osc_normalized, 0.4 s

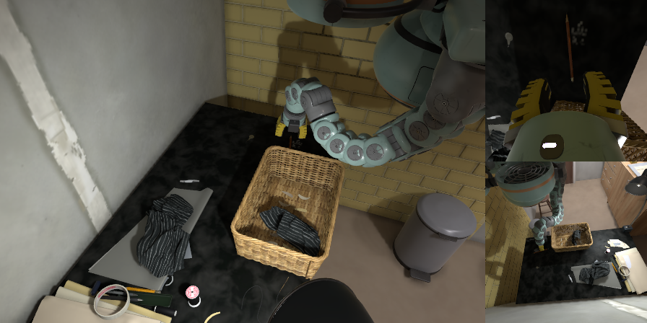R 34 -355 117, -19 -8 -98, -24 97 -3, 50. Camera 892 -209 818, -67 -25 -70, -35 94 0

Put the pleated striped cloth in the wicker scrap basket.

[0.092, -0.263, 0.329, -0.116, 0.191, 0.367, -0.70]
